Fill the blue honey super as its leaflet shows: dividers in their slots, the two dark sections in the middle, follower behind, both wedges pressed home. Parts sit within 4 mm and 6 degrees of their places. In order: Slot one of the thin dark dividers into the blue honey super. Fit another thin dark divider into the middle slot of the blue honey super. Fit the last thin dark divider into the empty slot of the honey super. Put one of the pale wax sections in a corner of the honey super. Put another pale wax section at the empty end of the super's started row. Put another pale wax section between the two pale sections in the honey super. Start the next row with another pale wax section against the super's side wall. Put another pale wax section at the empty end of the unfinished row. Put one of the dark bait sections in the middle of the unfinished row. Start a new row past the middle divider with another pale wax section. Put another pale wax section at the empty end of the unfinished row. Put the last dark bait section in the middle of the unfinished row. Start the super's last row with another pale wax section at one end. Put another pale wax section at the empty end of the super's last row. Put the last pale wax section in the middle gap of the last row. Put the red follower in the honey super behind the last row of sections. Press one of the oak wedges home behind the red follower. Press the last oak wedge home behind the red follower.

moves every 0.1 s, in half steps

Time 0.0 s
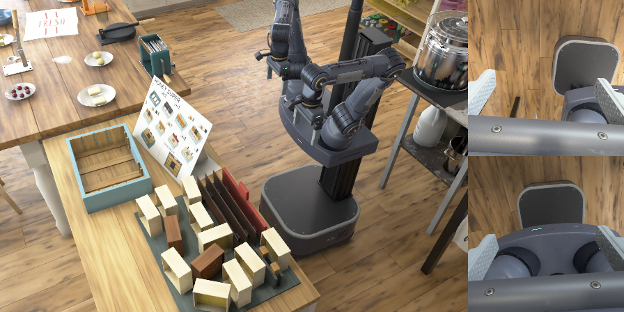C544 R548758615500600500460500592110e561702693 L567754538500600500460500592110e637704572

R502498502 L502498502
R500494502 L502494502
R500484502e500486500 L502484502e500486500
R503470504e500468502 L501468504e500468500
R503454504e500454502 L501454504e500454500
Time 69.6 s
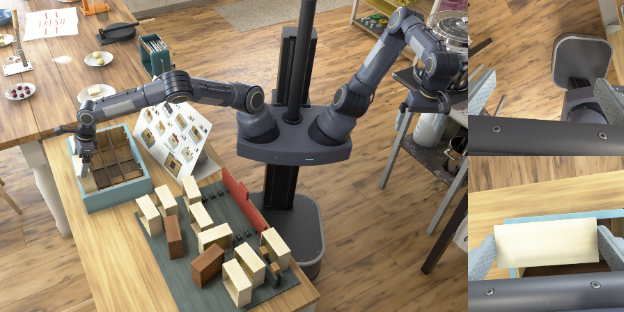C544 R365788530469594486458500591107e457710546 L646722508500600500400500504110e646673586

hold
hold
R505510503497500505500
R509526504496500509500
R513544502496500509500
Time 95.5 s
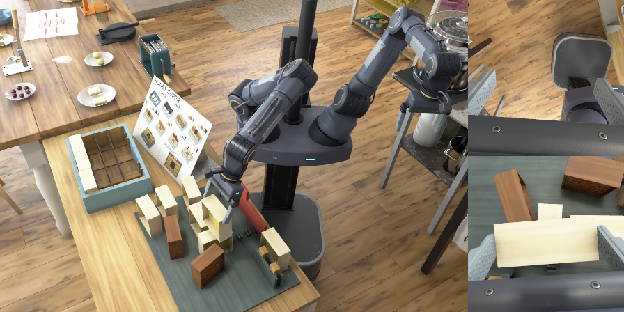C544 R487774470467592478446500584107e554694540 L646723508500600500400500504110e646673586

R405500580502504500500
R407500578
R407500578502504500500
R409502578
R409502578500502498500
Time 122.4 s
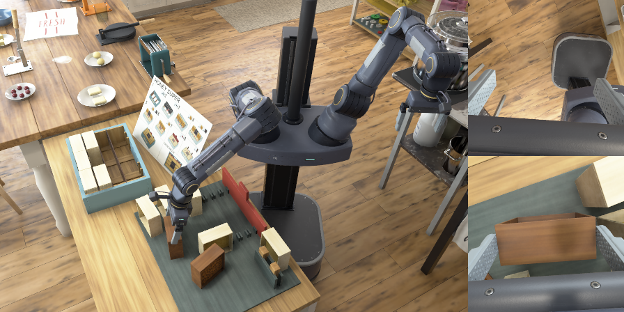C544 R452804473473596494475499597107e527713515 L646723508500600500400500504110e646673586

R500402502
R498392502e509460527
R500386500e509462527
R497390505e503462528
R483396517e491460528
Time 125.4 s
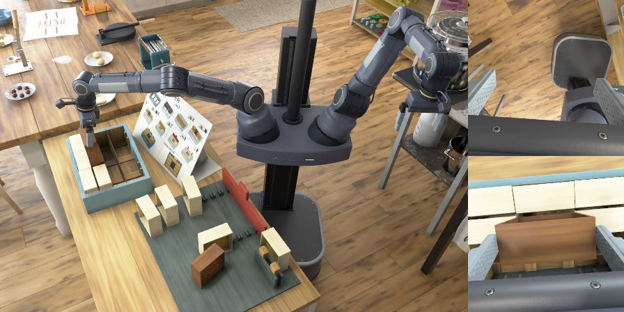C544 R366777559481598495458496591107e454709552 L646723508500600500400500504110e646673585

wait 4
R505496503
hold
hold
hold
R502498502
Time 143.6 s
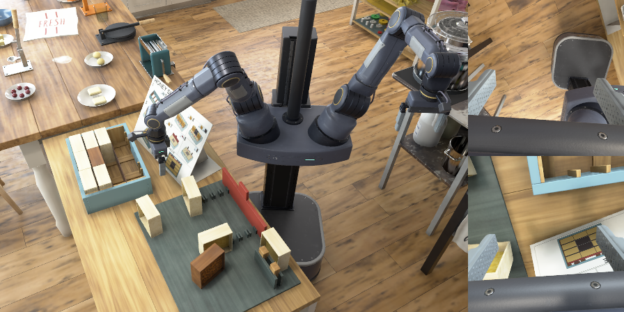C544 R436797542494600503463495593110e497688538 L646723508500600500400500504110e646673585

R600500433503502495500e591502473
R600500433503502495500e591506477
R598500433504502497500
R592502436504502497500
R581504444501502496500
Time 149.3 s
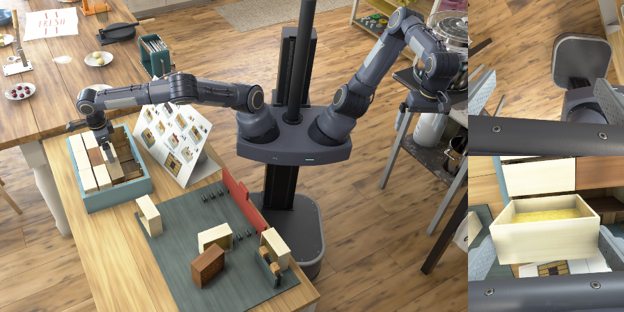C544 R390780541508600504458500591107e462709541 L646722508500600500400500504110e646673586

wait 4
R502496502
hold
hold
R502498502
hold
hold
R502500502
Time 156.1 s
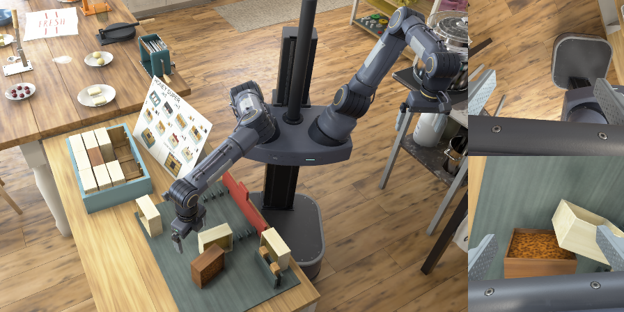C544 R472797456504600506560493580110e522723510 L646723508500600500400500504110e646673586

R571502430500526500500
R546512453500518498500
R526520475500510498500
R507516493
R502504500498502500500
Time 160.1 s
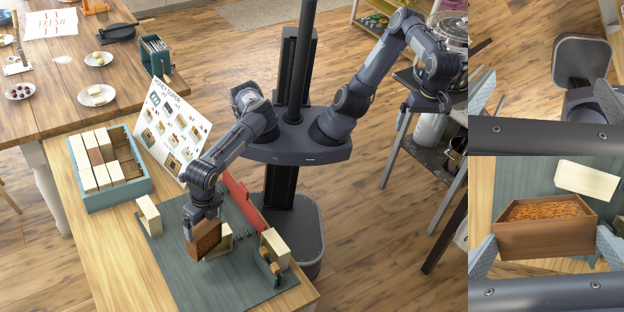C544 R481768449500600500568500573107e524713515 L646723508500600500400500504110e646673586

R431482578502478498500
R424502587502476498500
R421506590502474498500
R422506587502474500500
R420506588502474500500e471476518
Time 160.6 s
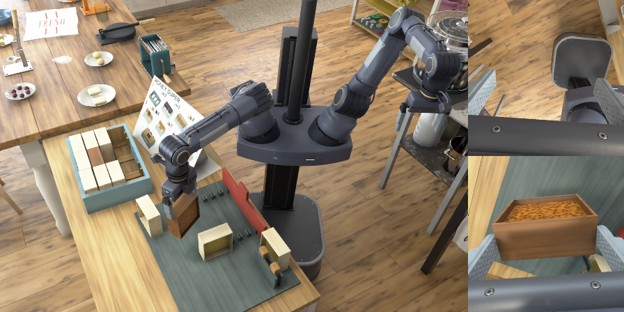C544 R462767470502600501551498586107e520703521 L646723508500600500400500504110e646673586

R422506587500476498500e466478516
R424506587500476498500e460480515
R422504587502474498500
R422504587502474500500
R422504587502476500500
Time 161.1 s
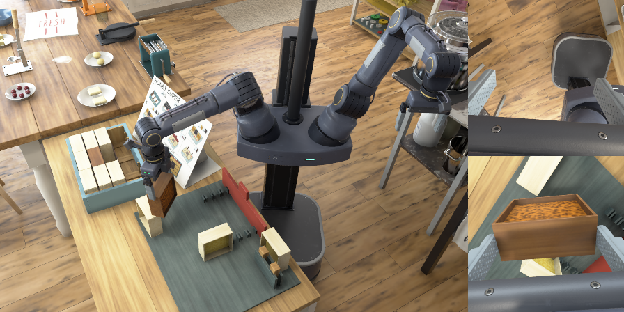C544 R442769492504600502530497595107e509697526 L646723508500600500400500504110e646673586

R424504587500476498500
R424506587500474498500e442494517
R422506587500474498500
R422506587502474500500
R422504587502476500500
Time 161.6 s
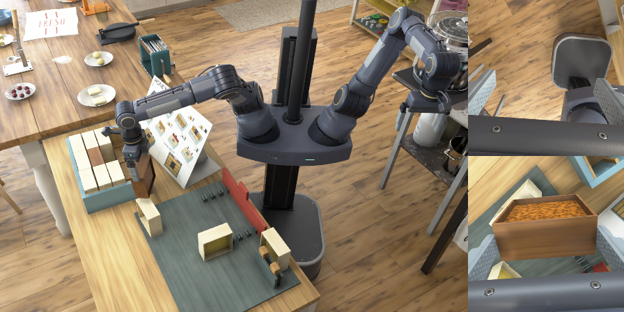C544 R423771514505600503508497600107e494695532 L646723508500600500400500504110e646673586

R424504587502476498500
R423504589500474498500
R424504587500474498500
R424504587500476500500e433522524
R424506587502476500500e431530523
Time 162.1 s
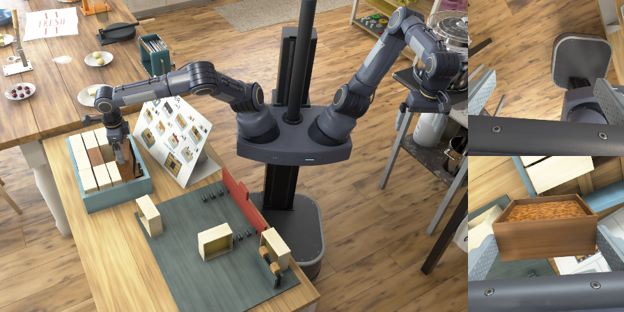C544 R406772534506600504488496599107e477697539 L646723508500600500400500504110e646673586

R422506587502474500500e428532529
R424504585500474498500e427534536
R426504585500476498500
R430506582500478498500
R438506572500480500500
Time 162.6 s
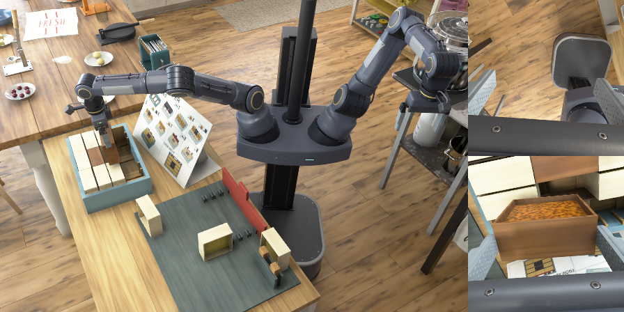C544 R385774558507600506465496593107e458707549 L646722508500600500400500504110e646673586

R458514550500486500500
R479520528500492502500
R494516511
hold
R502496502500500500500
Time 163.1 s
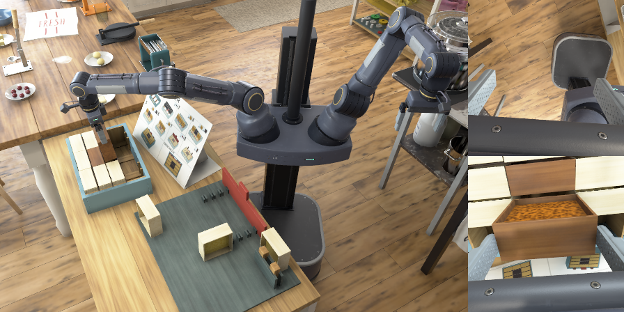C544 R378778565506600507458496591107e452711553 L646722508500600500400500504110e646673585

hold
hold
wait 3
R504496501
hold
hold
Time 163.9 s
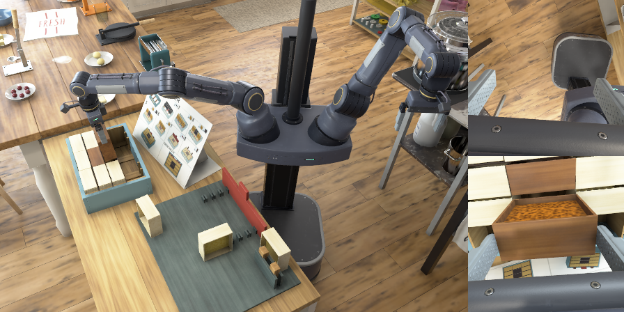C544 R379777564506600507458496591107e452711553 L646722508500600500400500504110e646673585

hold
R503498504
R503502504
R502508502
R504510499
R504508497
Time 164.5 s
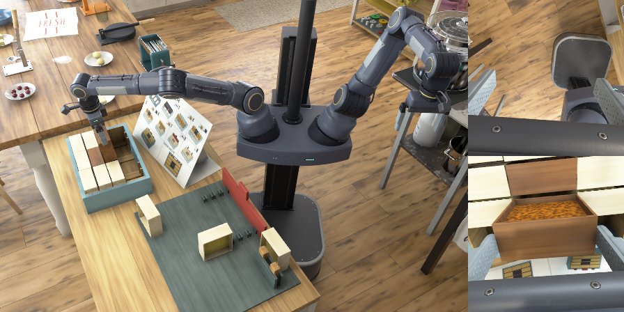C544 R379779564506600507458496591107e452712552 L646722508500600500400500504110e646673585

R502506500498500500500
R501508504
R501508508496500499500
R501508506496500499500
R501508506496500499500
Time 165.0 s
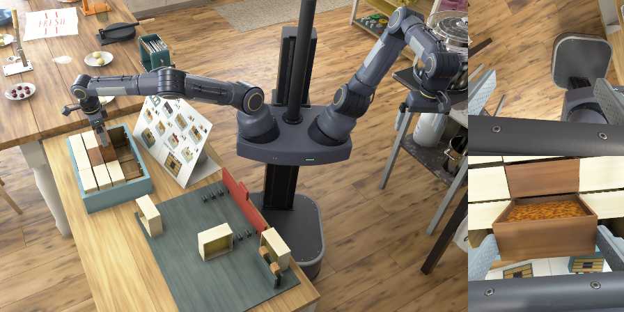C544 R379782565507600505458499591107e452712553 L646722508500600500400500504110e646673585

R501510506496500499500
R501508506
R500508502
R500508500
R498510500
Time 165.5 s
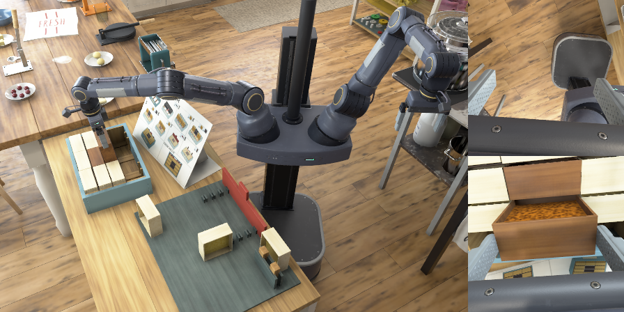C544 R378785565508600503458500591107e451713554 L646723508500600500400500504110e646673585

R500508502500500502500
R505508503498500502500
R507504503498500502500
hold
hold
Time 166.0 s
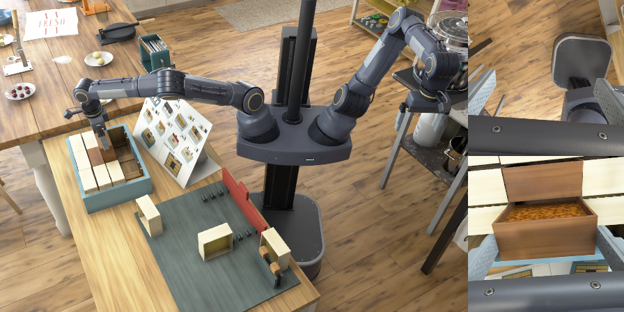C544 R379787565506600503458500591107e451713553 L646723508500600500400500504110e646673585

hold
R505510505499500504500
R509526506496500509500
R511540506496500509500e512496486
R509546504496500509500e505506485
R505554503
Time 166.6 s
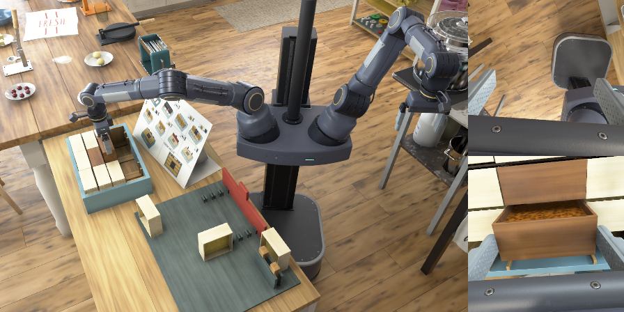C544 R380794566501600500458500591107e453713551 L646723508500600500400500504110e646673585

R503554504
R503546504
R502534502500500500510
R502518502
hold
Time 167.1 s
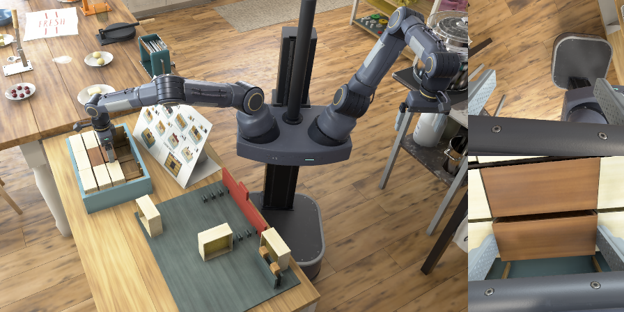C544 R380805566500600500458500591110e451717550 L646722508500600500400500504110e646673585

hold
hold
hold
hold
R502466502
R506436499
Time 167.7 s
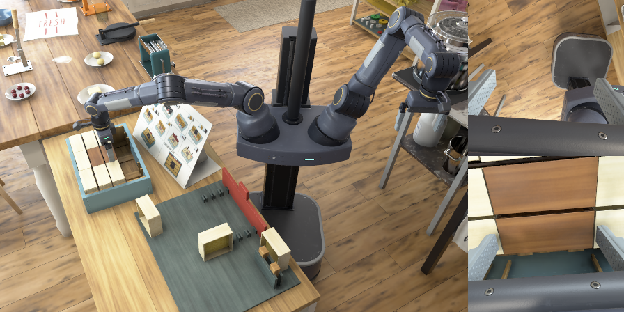C544 R380801566500600500458500591110e452716550 L646722508500600500400500504110e646673585

R533430482
R566454461
R589478443e576442462
R597494440502498500500
R602502437
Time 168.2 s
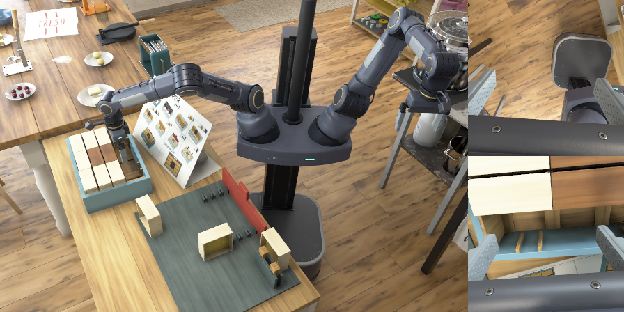C544 R399794554499600500457499590110e467702544 L646723508500600500400500504110e646673585

R601500439
R601500439502500500500e579460477
R602502437e583466477
R600502437502498500500e582474479
R600502437e580476483
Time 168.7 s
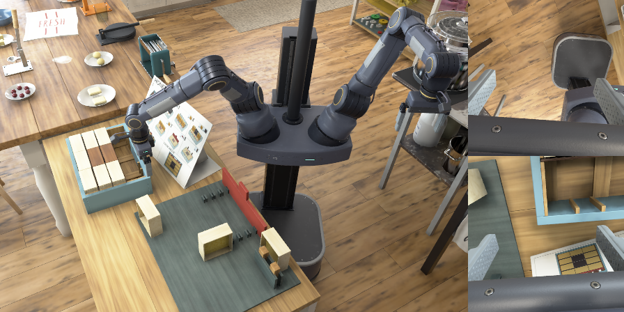C544 R424794537499600502457498590110e487692538 L646723508500600500400500504110e646673585

R600502437500498500500e581480485
R600502437
R602502437502500500500
R598500437502500500500
R600502437502498500500
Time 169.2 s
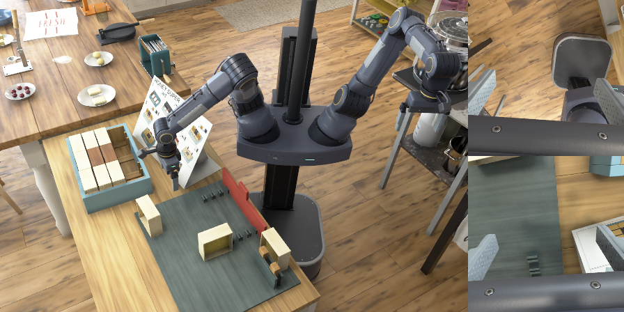C544 R449795520498600503456497590110e508688535 L646723508500600500400500504110e646673586

R602502437e583504489
R600502437500498500500
R598502437
R600502437
R600502437502498500500
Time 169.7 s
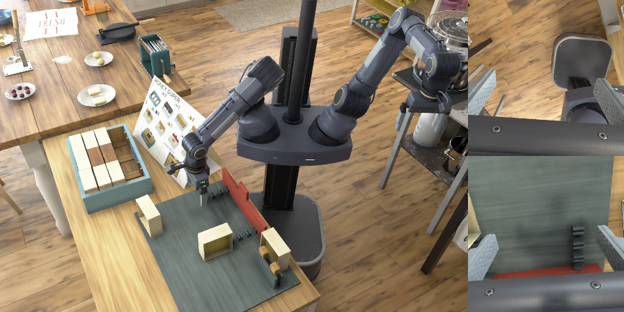C544 R475796504498600503455496589110e528690533 L646723508500600500400500504110e646673586

R600502437e575524497
R600502435e573528497
R600502437e565528498
R598502437500498500500
R598502437
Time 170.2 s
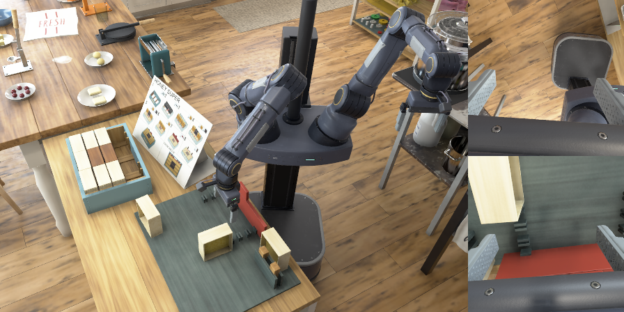C544 R500796486497600505454494589110e546696533 L646723508500600500400500504110e646673586

R598502437
R596502438500500500500
R598502437e543542490
R598502437502498500500e538546487
R598502437e530544486
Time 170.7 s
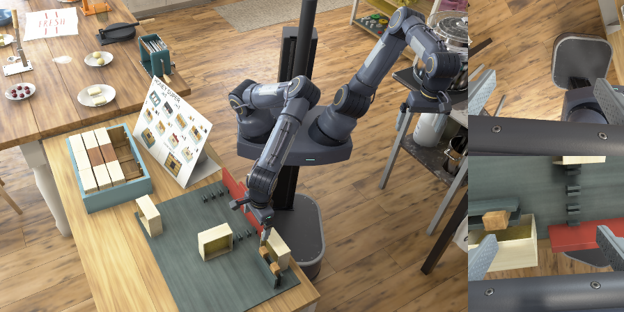C544 R526797470496600506453493588110e557706531 L646723508500600500400500504110e646673586

R589502443e521542484
R576504449e515540483
R555514466
R531522480
R509516494
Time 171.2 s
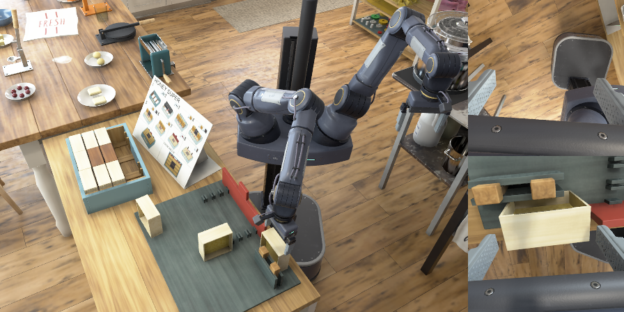C544 R540801460496600506453493588110e561715528 L647723508500600500400500504110e646673586

hold
R498498502
hold
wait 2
R496500501
R492500501
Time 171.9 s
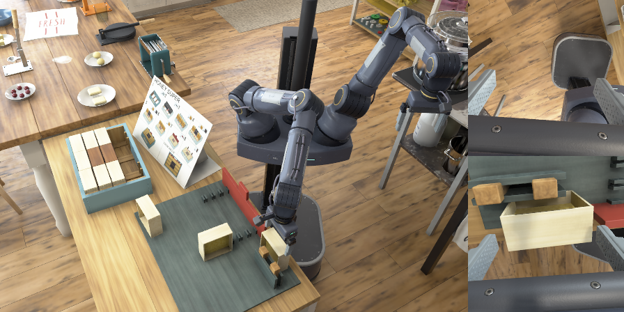C544 R540801459497600506453493588110e561715527 L647723508500600500400500504110e646673586

hold
hold
hold
R498506502
R496512503500498500500
R496518503
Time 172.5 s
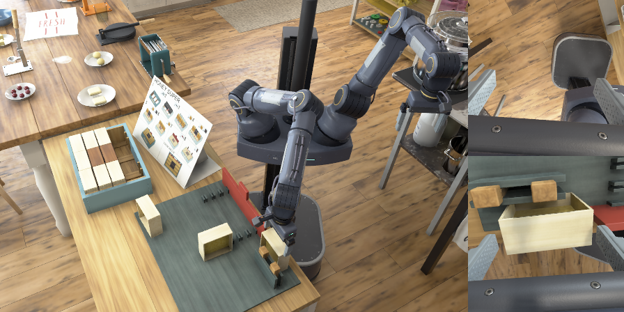C544 R540802460497600506453493588110e561716527 L647723508500600500400500504110e646673586

R498516502
R497510507
R496504509
R495508507493500495500
R496512503488500492500
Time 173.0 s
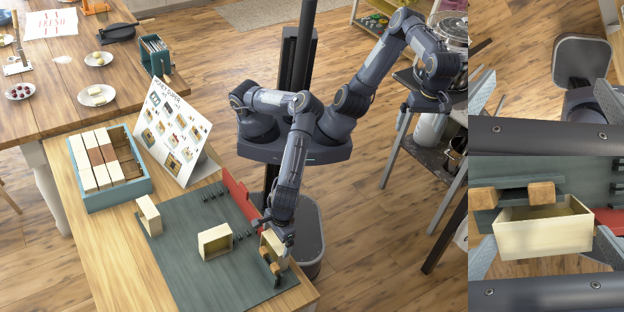C544 R539805460498600505452495588110e561716527 L647723508500600500400500504110e646673586

R498514502489500494500
R500512502
R500508502
hold
hold
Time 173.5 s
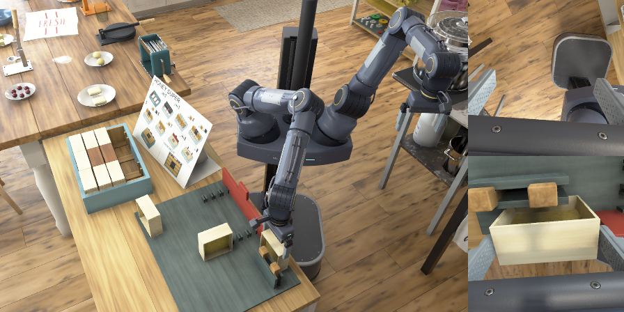C544 R540808461500600500452500588110e561715528 L647723508500600500400500504110e646673586

R496498501500502500488
hold
R498500502500500500500
hold
hold
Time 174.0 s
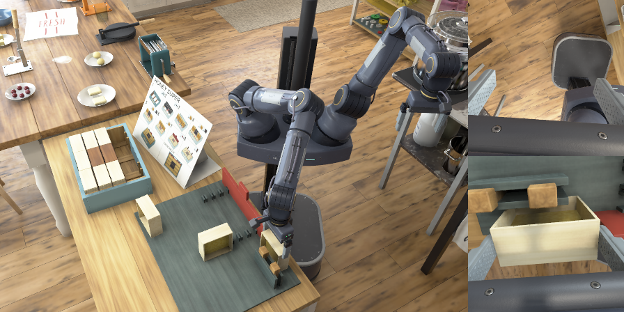C544 R539808460500600500453500588107e561715528 L646723508500600500400500504110e646673586

hold
R498466502
R498430502e499474516
R498398500
R497390505
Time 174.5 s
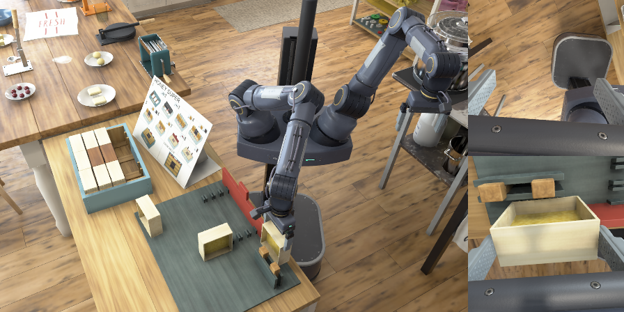C544 R539794460500600500452500588107e561710531 L647723508500600500400500504110e646673586

R482386513
R465398529e483448532
R442428547
R424458565
R410482575500502500500
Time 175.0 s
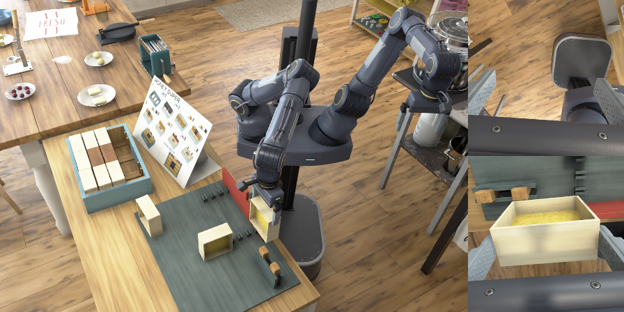C544 R527775471500600500453500588107e556696540 L647723508500600500400500504110e646673586

R409494578
R408502576e474466525
R408502576502502502500
R410500577
R409500578
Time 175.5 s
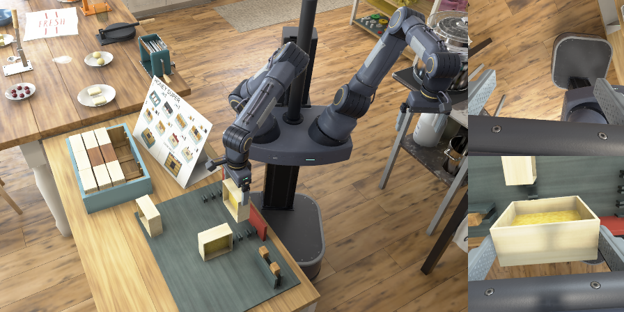C544 R504775491500600500454500589107e548686547 L646723508500600500400500504110e646673586

R409500578
R407502578500502500500e456476514
R410502575
R409500578
R409500578
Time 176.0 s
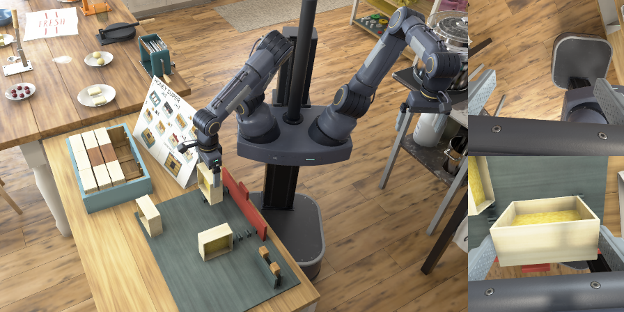C544 R481775510501600500455500589107e535678552 L646723508500600500400500504110e646673586

R410500575
R408500576500502502500
R409500578
R409502578e439492509
R410502575
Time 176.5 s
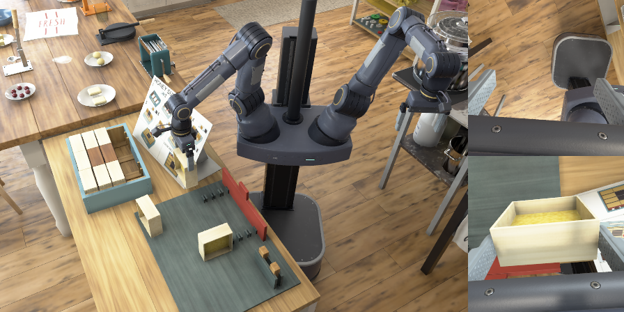C544 R458776530500600500455500589107e519674557 L646723508500600500400500504110e646673586

R409500578500502500500
R410500577
R409500578
R410500575500502502500
R410500575
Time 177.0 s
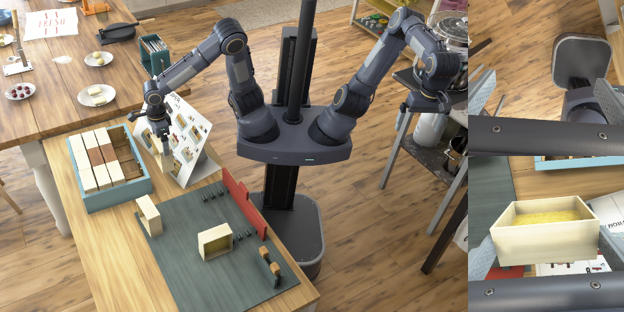C544 R435777549500600500457500590107e500674562 L646723508500600500400500504110e646673585

R410500577e432516508
R410500577e434522496
R410500577
R409500578500502502500
R410502577
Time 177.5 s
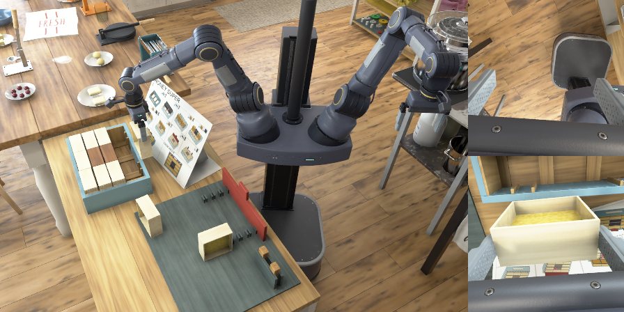C544 R413777568500600500457500590107e483680562 L646723508500600500400500504110e646673585

R409502580
R411500579500502500500
R411500579
R411500579500502502500
R416500574
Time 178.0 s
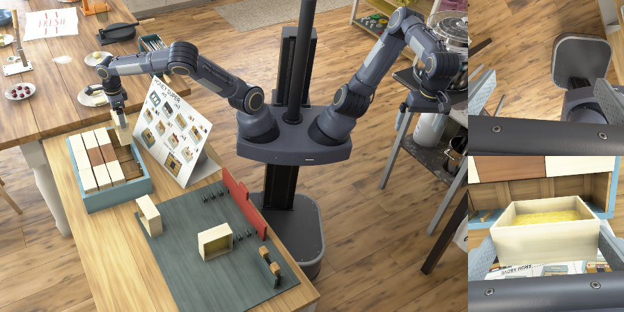C544 R390777588500600500458500591107e462694562 L646722508500600500400500504110e646673585

R427502566500502502500
R451512545
R474520525e470534505
R492514510
R499504504
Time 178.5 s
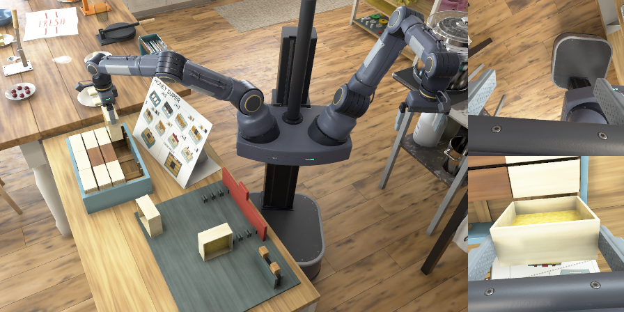C544 R380781596500600500458500591107e451705566 L646722508500600500400500504110e646673585

hold
hold
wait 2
R504496501
R506496501
hold
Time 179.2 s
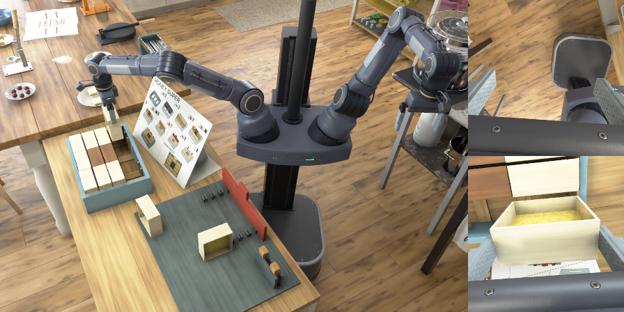C544 R381781596500600500459500591107e451704566 L646722508500600500400500504110e646673585

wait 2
R502500502
R502504502
R502508502
R502510502
R502510502
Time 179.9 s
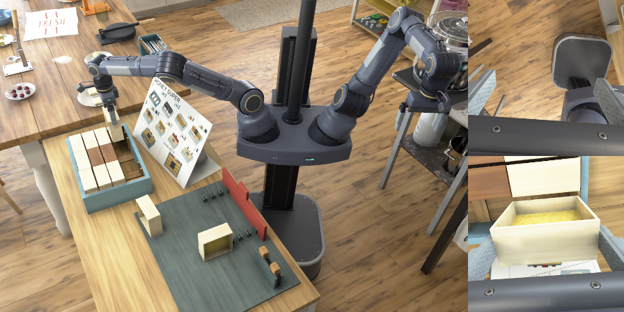C544 R381782596500600500459500591107e451705566 L646722508500600500400500504110e646673585

R502510500
R502510500
R502510502
R502510502
R502510502
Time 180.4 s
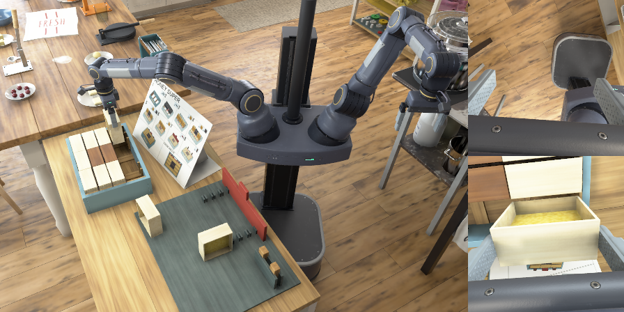C544 R381785596500600500459500591107e450706566 L646722508500600500400500504110e646673585

R500510502
R500512502
R500510500
hold
R502500502
